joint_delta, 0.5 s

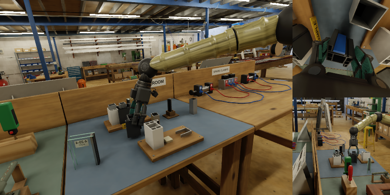R joints 108 36 63 81 -60 -61 -39, 901 -157 83, 10 32 -94, -96 28 0, 70. Torso joints 570. Camera 348 118 350, 82 -50 -27, -54 -83 -9

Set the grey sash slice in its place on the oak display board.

R570558513558521433484490
